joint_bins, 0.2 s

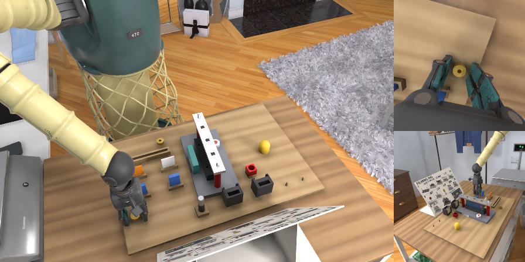R joints 123 33 22 103 -63 -41 59, 729 -307 34, 0 0 -100, -32 -95 0, 43. Torso joints 655. Base. Camera 1250 -379 894, -59 35 -73, 55 84 -4

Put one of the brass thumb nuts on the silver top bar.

128 128 128 128 128 128 127 8 128 128 128 128
